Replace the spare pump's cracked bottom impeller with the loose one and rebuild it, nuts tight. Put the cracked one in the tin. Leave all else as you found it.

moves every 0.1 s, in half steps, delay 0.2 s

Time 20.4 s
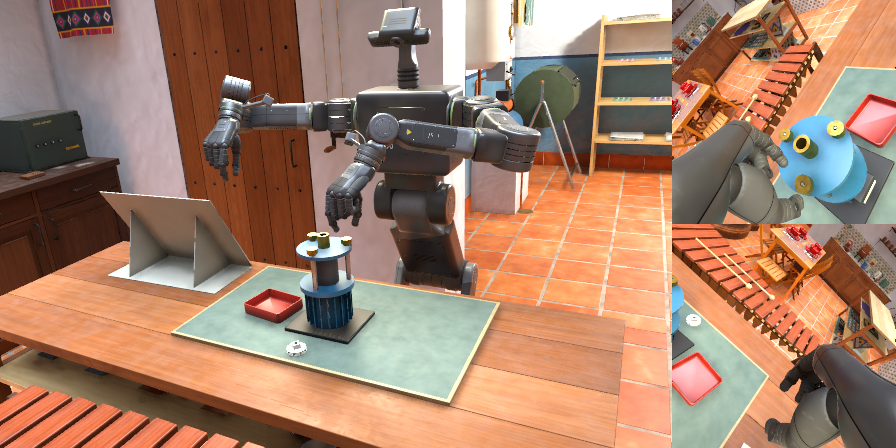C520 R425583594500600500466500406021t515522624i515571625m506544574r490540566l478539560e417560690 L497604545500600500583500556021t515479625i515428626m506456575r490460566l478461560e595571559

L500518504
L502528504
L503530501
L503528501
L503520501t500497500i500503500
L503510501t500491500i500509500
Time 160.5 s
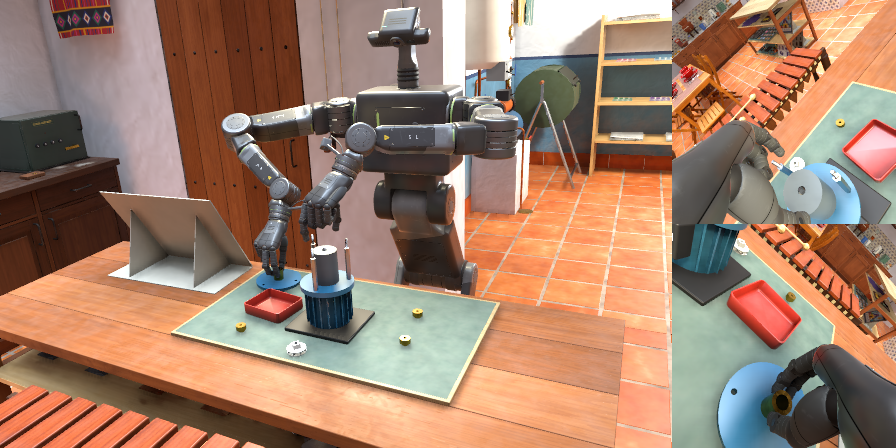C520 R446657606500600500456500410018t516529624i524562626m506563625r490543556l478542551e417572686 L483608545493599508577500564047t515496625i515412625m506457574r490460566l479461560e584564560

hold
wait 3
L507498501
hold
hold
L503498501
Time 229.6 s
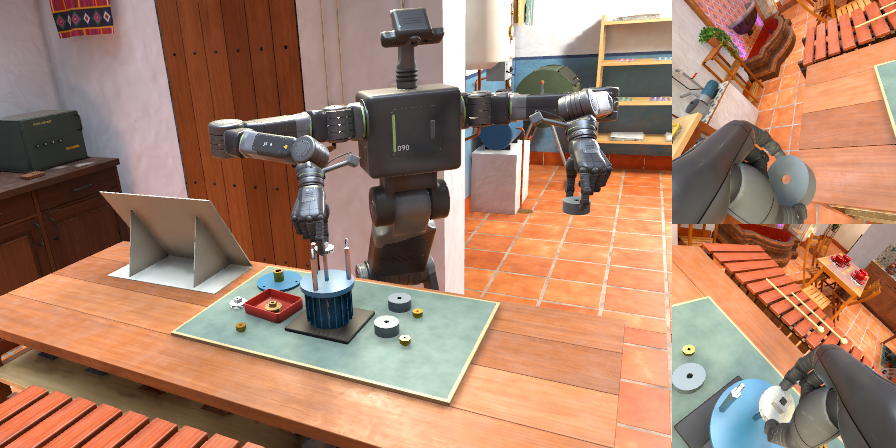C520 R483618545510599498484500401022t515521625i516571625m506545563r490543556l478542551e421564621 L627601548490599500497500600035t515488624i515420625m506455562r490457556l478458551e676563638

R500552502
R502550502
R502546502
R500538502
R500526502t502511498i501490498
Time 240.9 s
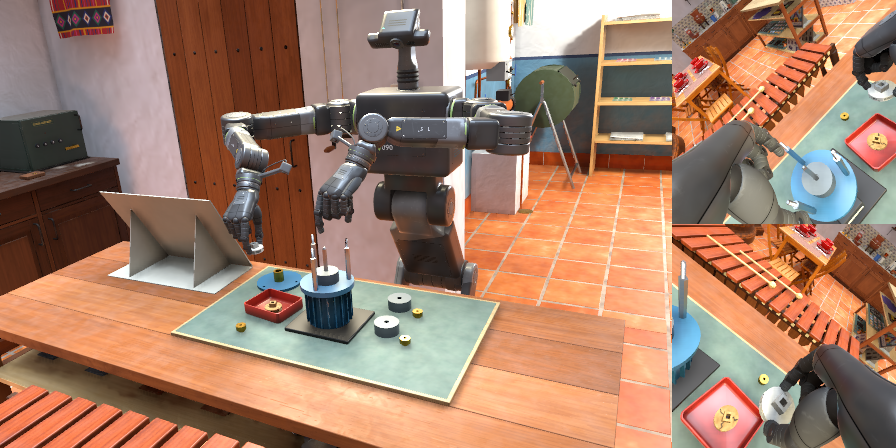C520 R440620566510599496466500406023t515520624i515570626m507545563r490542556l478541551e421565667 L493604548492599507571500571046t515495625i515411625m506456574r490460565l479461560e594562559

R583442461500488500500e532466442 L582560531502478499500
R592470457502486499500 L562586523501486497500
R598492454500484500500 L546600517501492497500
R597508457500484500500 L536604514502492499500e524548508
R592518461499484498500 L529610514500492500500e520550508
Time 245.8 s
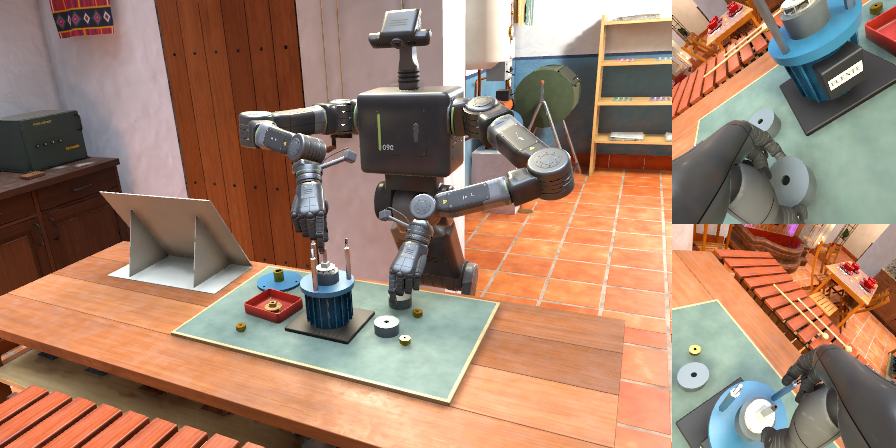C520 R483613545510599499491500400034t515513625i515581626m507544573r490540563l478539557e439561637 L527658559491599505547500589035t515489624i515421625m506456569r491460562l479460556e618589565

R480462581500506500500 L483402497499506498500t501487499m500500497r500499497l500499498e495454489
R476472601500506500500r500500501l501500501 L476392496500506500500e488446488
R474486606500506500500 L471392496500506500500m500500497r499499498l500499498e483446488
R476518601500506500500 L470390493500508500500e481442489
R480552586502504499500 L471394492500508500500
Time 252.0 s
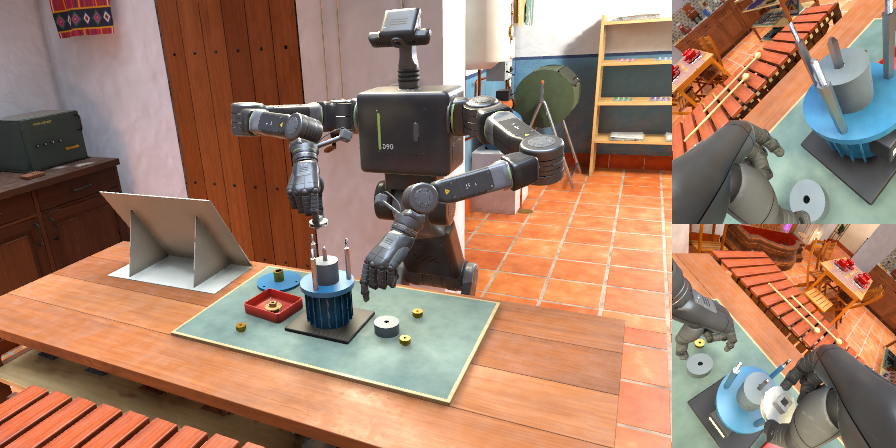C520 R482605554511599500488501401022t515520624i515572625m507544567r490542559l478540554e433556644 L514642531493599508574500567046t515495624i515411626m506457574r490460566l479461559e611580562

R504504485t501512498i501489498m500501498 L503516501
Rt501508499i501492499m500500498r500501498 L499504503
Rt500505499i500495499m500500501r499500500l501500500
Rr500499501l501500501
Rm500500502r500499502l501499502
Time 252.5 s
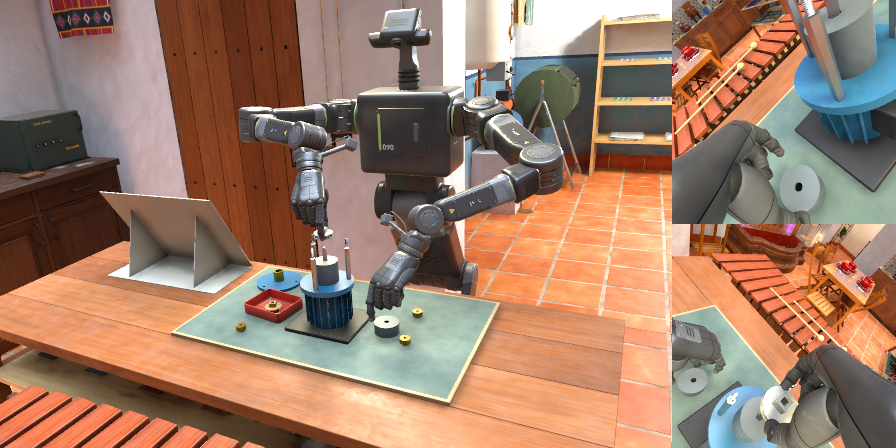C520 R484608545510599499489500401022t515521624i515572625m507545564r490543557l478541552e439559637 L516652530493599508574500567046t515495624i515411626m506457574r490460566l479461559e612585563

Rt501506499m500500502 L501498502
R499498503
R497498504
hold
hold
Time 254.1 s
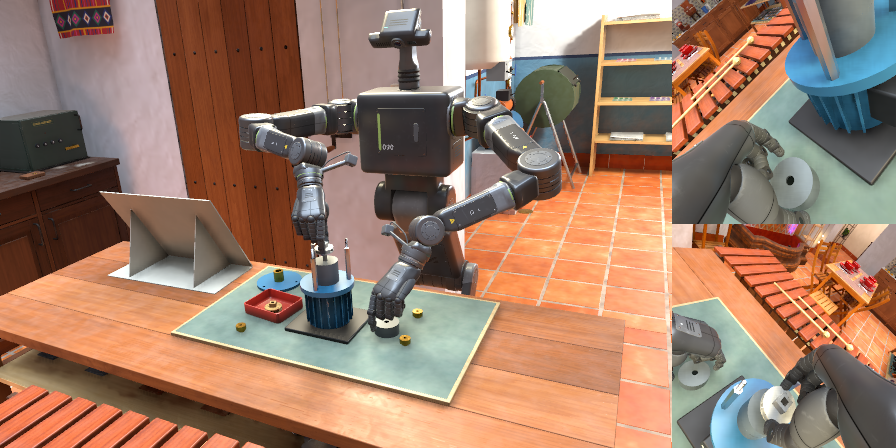C520 R483618545510599499490500400023t516520624i515572625m507544566r490542559l479540553e439564637 L516659530493599508574500567046t515495624i515411626m506457574r490460566l479461559e611588563

Rt500501500i500499500r500500501 Lt500494500i500506500
Rt500499500i500501500r500500499 Lt501497500i501503500m500500499r500500499
Rt500499500i500501500r500500499 Lt500493499i501507499m500500497r500500497l500500498
R499500503t500498500i500502500 Lt500489499i501510499
Rt500498500i500502500 Lt500490499m500500497r500500497l501500497
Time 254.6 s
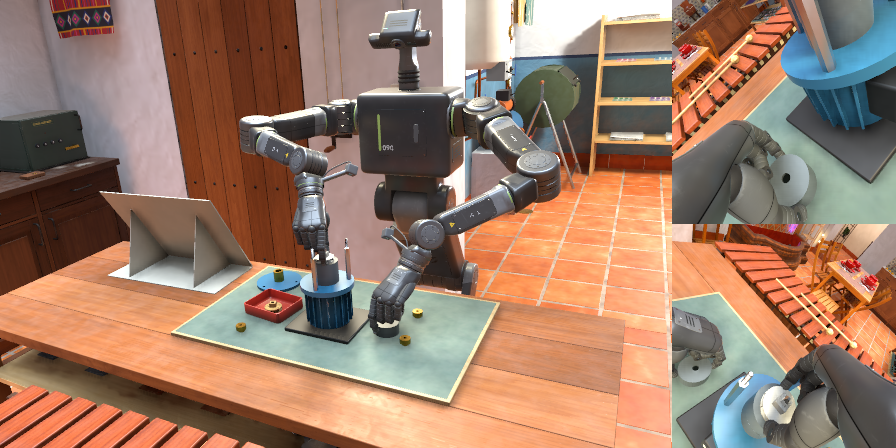C520 R483623545510599499490500400024t515519624i515573626m507544566r490542559l479540554e439566637 L516661530493599508574500567036t515488625i515418626m506457574r490460566l479461559e611589563

R499496503t500494500i500506500m500500501r500500501l500500501 L499496503t501488499i501512499m500500497r500500497
R502482504i500506500m500499504r500500503l500499502 L499482503m500500497l501499498
R502466504i500505500m500499505r500500504l501498503 L499464503t501488499m500500497r500500497l500500498
R499448503m500500505l501498503 L499440503m500500497l500500498e506468495
R499438503m500500504 L498422505m500500497r499500497l500500498e507456492
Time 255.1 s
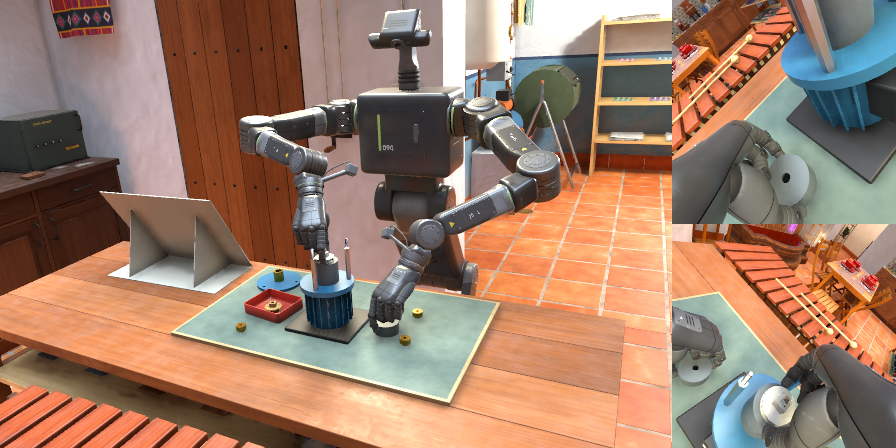C520 R483622545510599499490500400032t515514624i515579626m507544568r490542560l478540554e439565637 L516660530493599508574500567034t515487624i515420625m506457569r491460561l479460556e611589563

R495432509r500500502l500500502 L493402504
R491436518500502500500 L487396509502500499500m500500497r500499498l500499498
R476450541501506502500r500500502 L478386511
R459470567502510504500r500499501l500501501 L477386512
R444484586502514504500r500499501 L475386512m500499499r499499499l500499499
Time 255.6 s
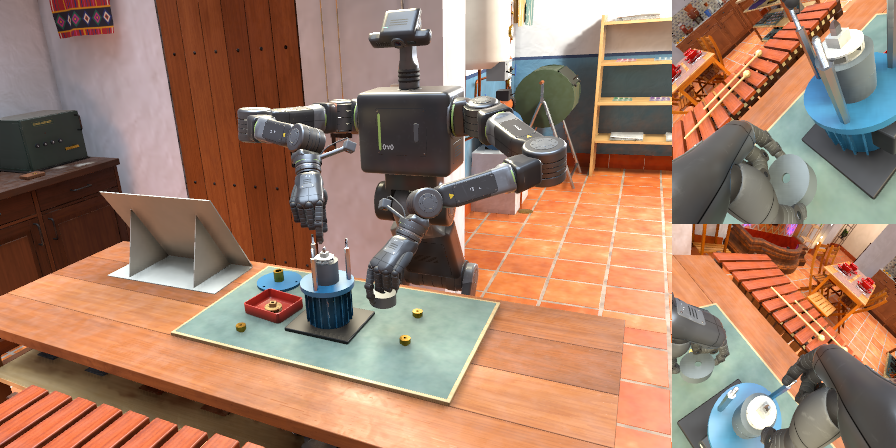C520 R483607546510599499490500401034t515513624i515581625m507543574r490542564l479538558e438558639 L515640531493599507574500567034t515487624i515420625m506456565r490460558l479460553e613579562

R441490594502516504500r500499501e449488577 L474388515500502500500e481448494
R440502596500516504500e452492579 L468390516e471444492
R443516593503516505500e457502579 L460398518m500499500r500498499
R447538586503514505500e462514577 L435426527500502500500
R451554578502512504500 L415460535500504500500
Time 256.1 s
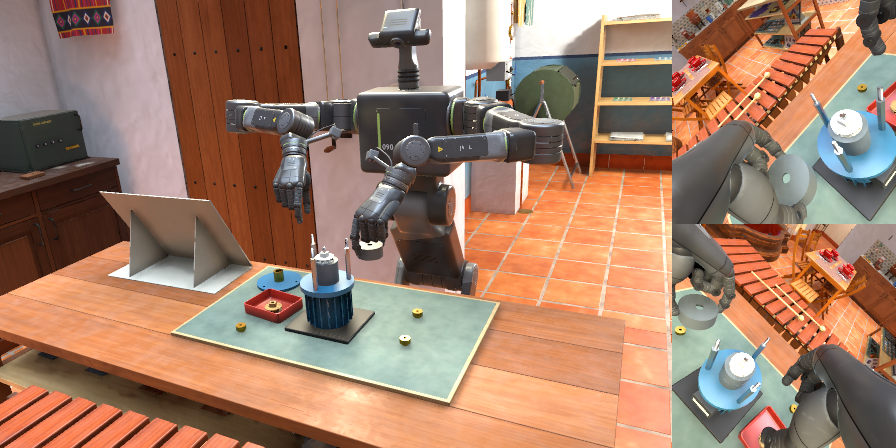C520 R472603564507600498479500402034t515513624i515581625m507543574r490540565l479539559e426555656 L509614533493599508575500566034t515487624i515420625m506456563r490458557l478459552e609566560

R456572569502510504500 L409496538
R459582562502510504500 L417512534500502500500
R467586559501510502500 L438518528
R468586558501510502500 L461512519
R468584558502510504500e491534549 L485504510
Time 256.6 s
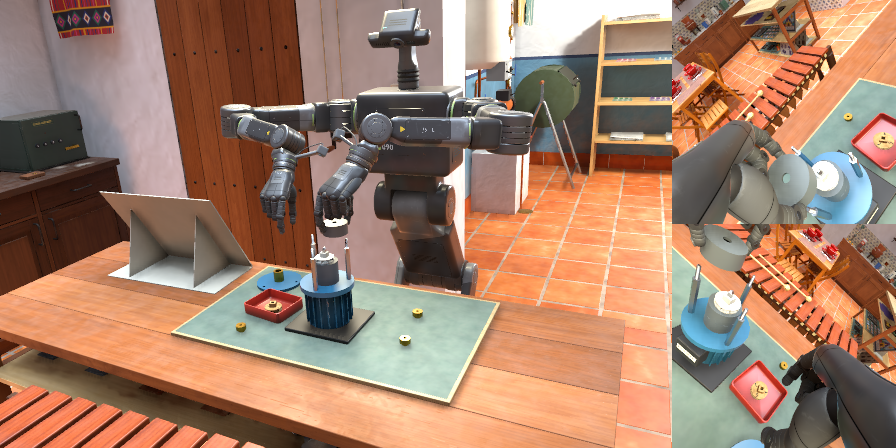C520 R458618586503600499467500405034t515513624i515581625m507543574r490540566l479539559e419562674 L489603542494599508576500565035t515487624i515420625m506455563r490457556l478458551e590562559

R470584557502508504500e495532545
R472578552502508504500e496530542
R474570546501508502500e497526539
R479552535501506502500e498516528 L502498499
R487532524
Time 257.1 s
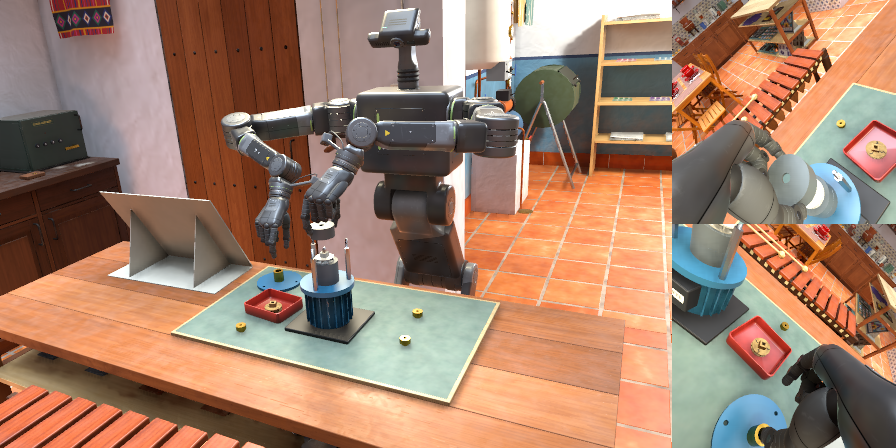C520 R450641601501600500460500408034t515513624i515581625m507543574r490540566l479539559e417571687 L483605545493599508576500565035t515487624i515420625m506455563r490457556l478458551e585563560

R495514512499502503500
hold
hold
hold
hold
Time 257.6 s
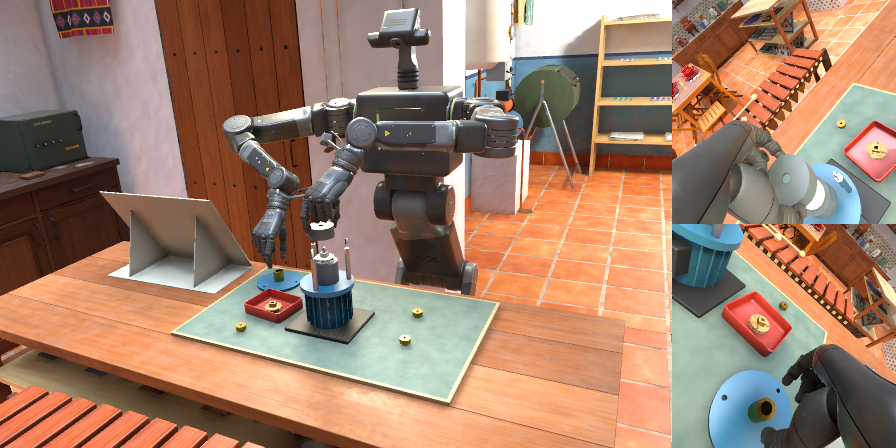C520 R446649606500600500457500410034t515513624i515581625m507543574r490540566l479539559e417574692 L483605545493599508576500565035t515487624i515420625m506455563r490457556l478458551e585563560

hold
hold
R504496500
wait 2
R504498500
hold
R503498501
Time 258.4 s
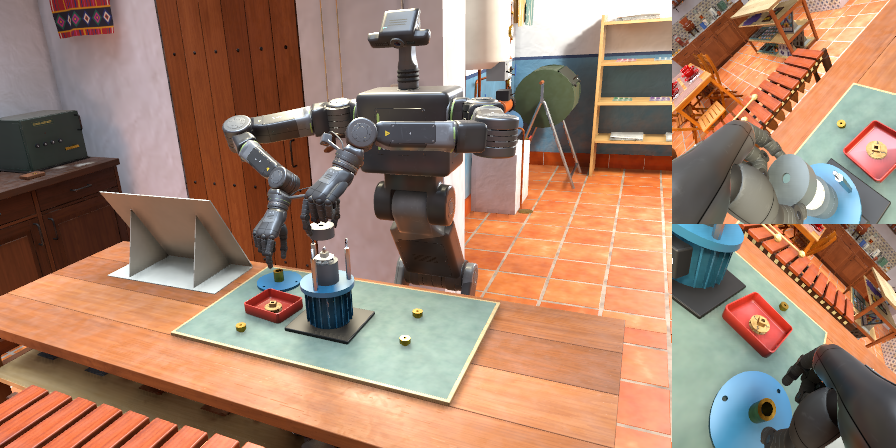C520 R446649606500600500457500410034t515513624i515581625m507543574r490540566l479539559e417574692 L483605545493599508576500565035t515487624i515420625m506455563r490457556l478458551e585563560

Rt500499500i500501500m500500501
Rt500494501i502508501m499501512
Rt500485501i505516501m498513534
Rt500479499i507518500m499544547
Rt500482498i507517498m501558538
Rm502542517
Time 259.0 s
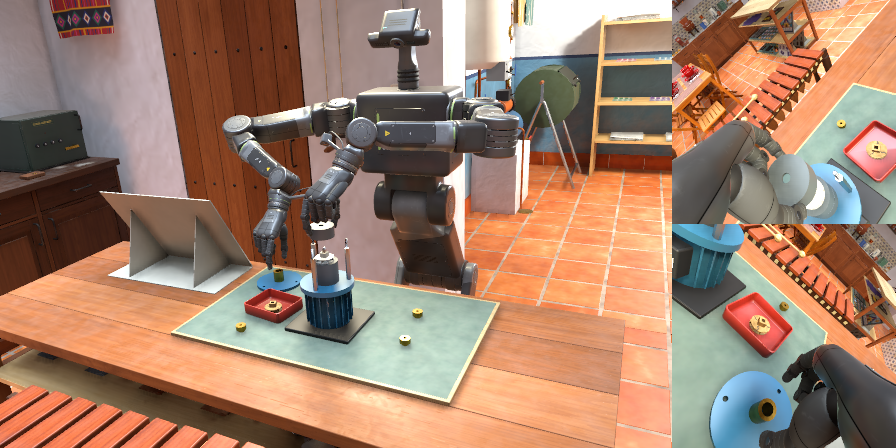C520 R447649606500600500457500410045t515506625i517589627m506544588r490540566l479539559e417574691 L483605545493599508576500565035t515487624i515420625m506455563r490457556l478458551e585563560

Rm501526502
hold
Rt500499500
hold
Rt500506501i500499500m500498500 Lt502486499i501513499
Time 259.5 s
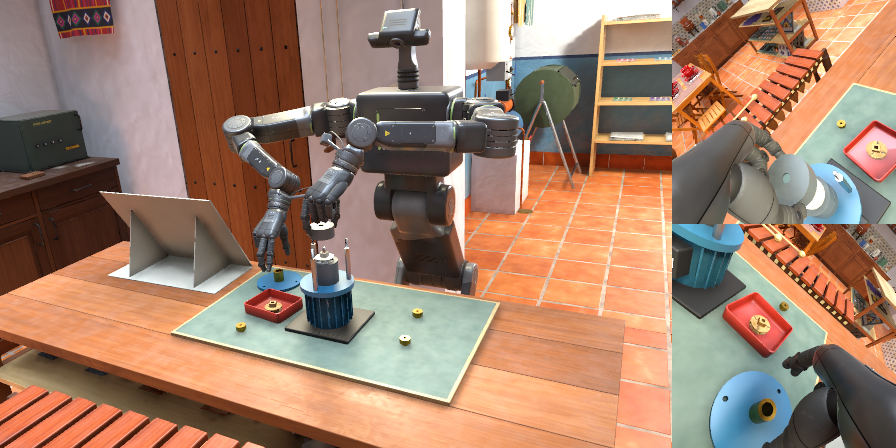C520 R447649606500600500457500410096t515488623i523604625m506604626r490540566l479539559e417574691 L483605545493599508576500565035t515487624i515420625m506455563r490457556l478458551e585563560

Rt500512501i500493500m500492500 L505508502t502479497i501520497
Rt500514501i500489500m500488500 L505520502t502476496i502523496
Rt500511501m500488500 L505534502t501475495i502524495e502512499
Ri500490499m500488500 L504542500i503525495e504516500
R504506503500502500500i500488500m500488500 L504546500e500524500
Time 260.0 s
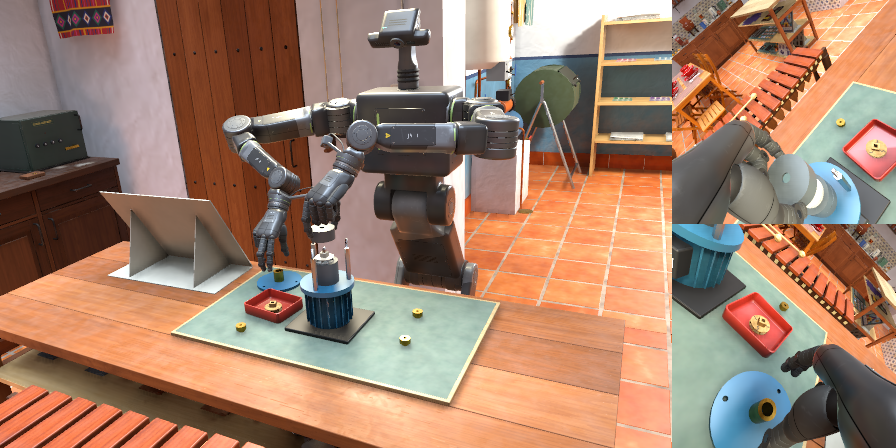C520 R447649606500600500457500410090t515495624i523598626m506601625r490540566l479539559e417574691 L483606545493599508576500565034t516487625i515420625m506455563r490457556l478458551e585564560

R504516503500504500500t500501498i500487500m500488500 L503544501e503522501
R503532505t500507499i500488500m500488500 L503538501
R501534502500502500500t500509499i500495500m500495500 L501522502t501479497i502521497
R504534503t500510500i500496500m500495500 L503512501t500491499i500509499
R503524501t500511500i500496500m500495500 L504504503500502500500t500501500i500499500
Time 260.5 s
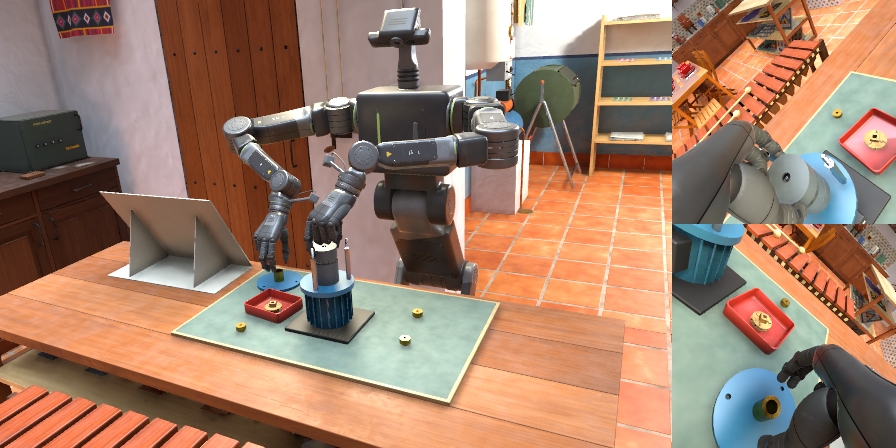C520 R447652606500600500455500411058t515506625i523579625m506580625r490540566l479539559e417575690 L484618545493599508576500565034t516486624i515420625m506455563r490457556l478458551e585569560

R503512501t500511500i500491500m500490500 Lt500501500i500499500
R503504501t500511500i500489500m500488500 Lt500502500i500499500
Rt500511500i500489500m500488500 L503486501t500502500i500498500
Rt500510500i500495500m500495500 L503472501t500505500i500496500m500500501
Rt500499500i500499500m500499499 L503450501t500507500i501493500m500501505r500501502l500502504
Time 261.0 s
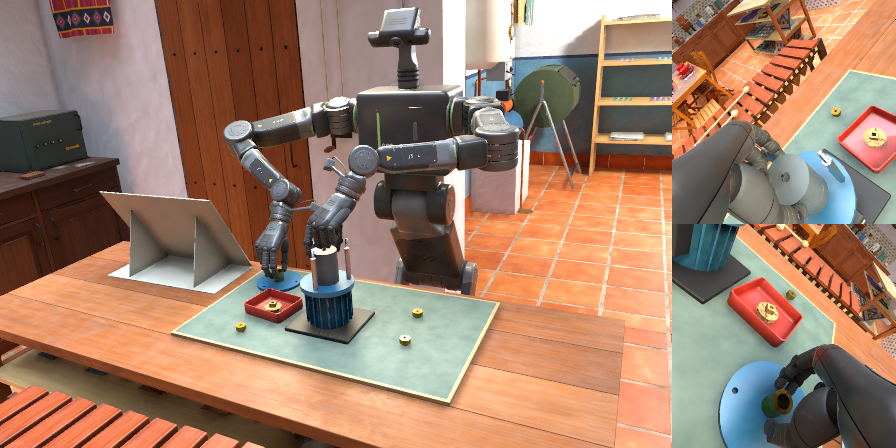C520 R447658606500600500455500411031t515522624i523568625m506568625r490540566l479539559e417578689 L484620545494599508577500564037t516488625i515418625m506455563r490457556l478458551e585570560

Rt500505498i499497499m500496498r500500499l500500499 L505436502t499498500i500502500m500502511r500503510l501503508
Rt501514495i499492497m500492496r500500497l500500497 L517434503t499490500i500510500
Rt502519493i499490496m500489495l501500497 L537442502497498499500t500488500i500512500
Rr500500497e500502500 L568460502496498497500t500489500i500511500e556474497
Rt502519494i498488497m500488496r500500497l501501498 L594478505496498497500t500497500i500504500e582482500
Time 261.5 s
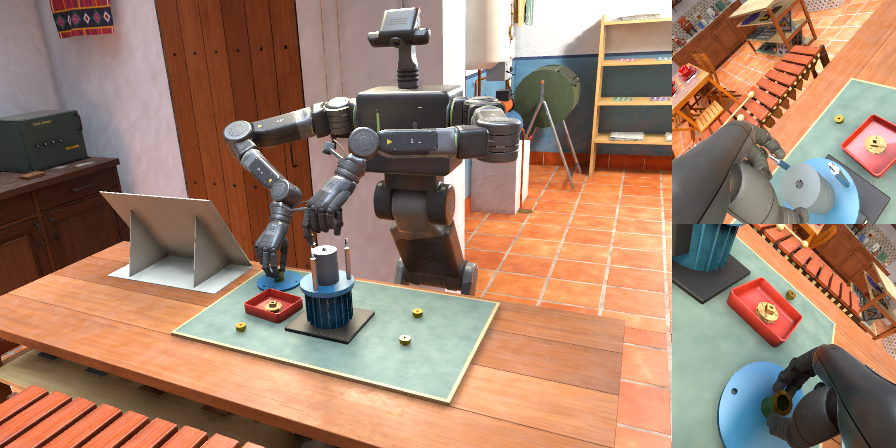C520 R447658606500600500455500411020t515529624i523564625m506565625r490540565l478539558e417578689 L485609545493599508577500564037t515489625i515417625m506457572r490460564l479461558e586565560

Rl500501498 L610492506496498496500t500503500e596492504
Rr500500497l500500498 L614498506496498496500t500499500i500502500e601498510
Rr500500497l500500498 L607516505497498495500t501494499i501508499
L601540506497498495500t500498500i500502500
Rt501520494r499501498l500501498 L580568505t500496499i500503499
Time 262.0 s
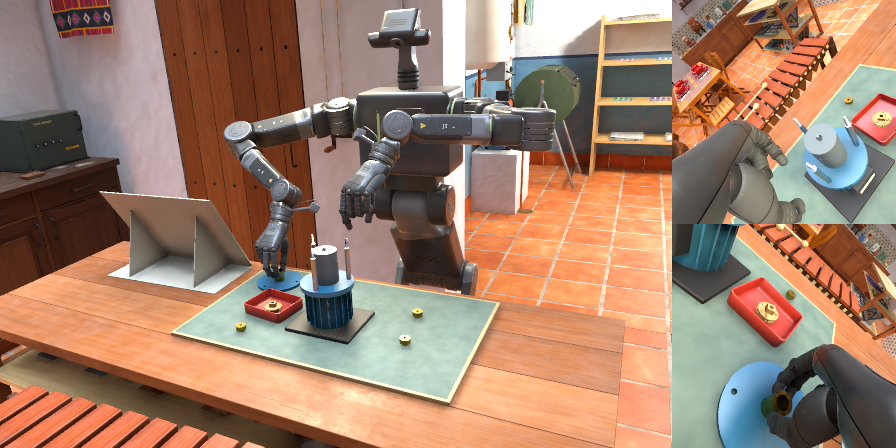C520 R447658606500600500455500411019t516529624i524563625m506563625r490540560l479540554e417579689 L507603545496600504576501566026t515483625i515426626m506457574r490460566l479461559e607561560

L562590503498500496500t499500500i499497500
L544604503
Rr500501499l500501499 L535604503497500499500e529538513
L533606504497498499500
L533604504
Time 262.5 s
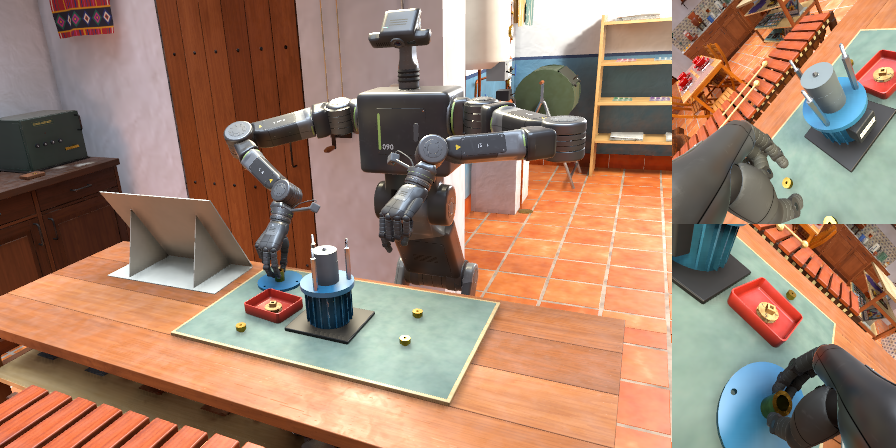C520 R447658606500600500455500411019t515529624i524562625m506563625r490541557l478541552e417579689 L526621545499600502575500566020t515478624i515429625m506457574r490460566l479461559e624570564

Rt502521493r500501499 L533600504
L530590503499500498500
L523570502
L515546504
L510524502
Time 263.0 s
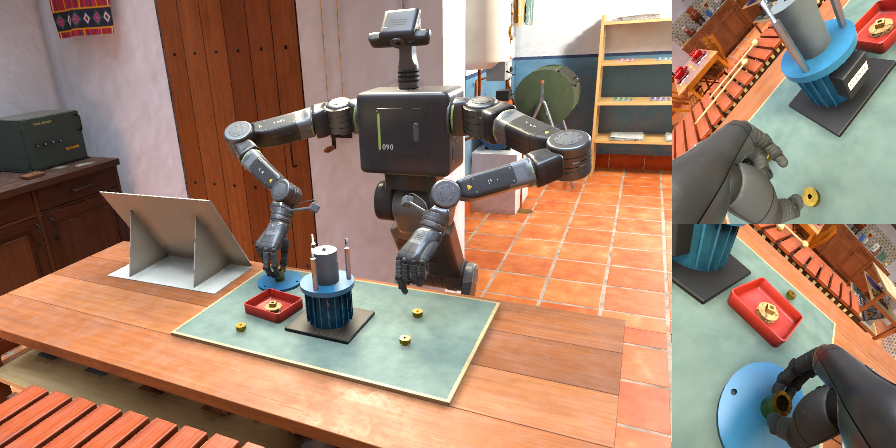C520 R447658606500600500455500411019t515528624i524562625m506563625r490542556l478542551e417579689 L534648545500600501574500567021t515478624i515428625m506457574r490460566l479461559e629580567

hold
hold
hold
hold
hold
L500496500
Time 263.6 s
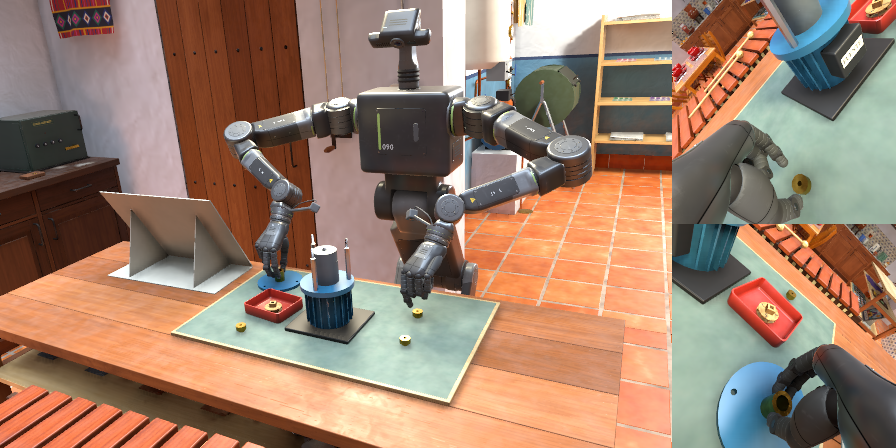C520 R447658606500600500455500411019t516528624i524562625m506563625r490542556l478542551e417579689 L536654545500600501574499567021t515478624i515428625m506457574r490460566l479461559e630583568

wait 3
R501486502 L499508503
R501474502 L499518503e495504498
R503456501 L501528502e493508499
R503440501 L502530499e494514501
R505420493 L503528501e494514501
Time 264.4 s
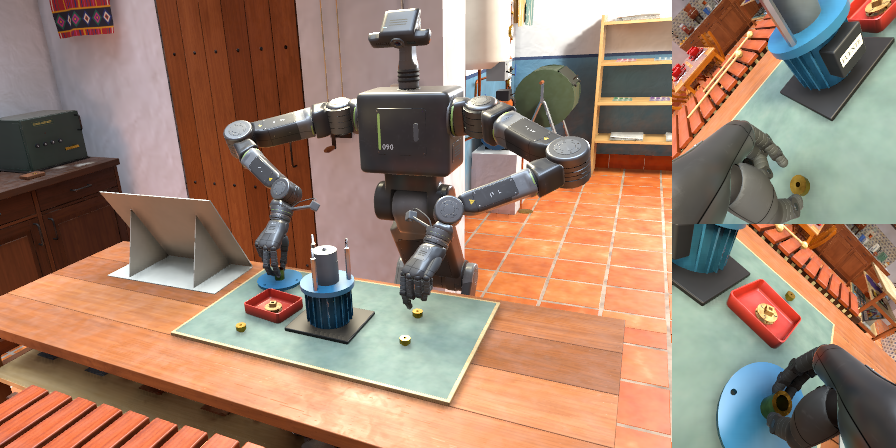C520 R447656606500600500455500411019t516529624i524562625m506563625r490542556l478542551e417578690 L536656545500600501575499567021t515478624i515428625m506457574r490460566l479461559e629584568

R511406486500498500500 L501520502t500497500i500502500
R517396476500496500500e499460485 Lt500492500i500507500
R523392469500494500500e502458472 L501502502t500494500
R527392464500492500500e501452466 Lt501494499i501506499
R527392464500492500500 Lt502486496i502513496m500500497r500500497l500499498
